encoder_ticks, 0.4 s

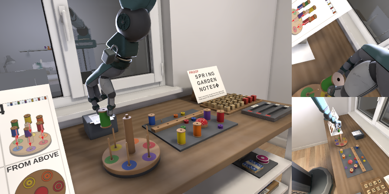R joints -33 66 94 -17 0, 550 340 176, 0 0 -100, 83 55 0, 14, tips 15 27 124, 15 66 125, 6 45 63. Torso joints 863. Base. Camera 97 427 323, 87 -42 -26, -45 -89 -9
1669,2793,3120,1858,2046,14,15,27,124,15,66,125,6,45,63,863,0,0,2048

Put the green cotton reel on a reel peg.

1668,2839,3091,1841,2047,0,16,37,122,17,56,123,6,45,63,863,0,0,2048
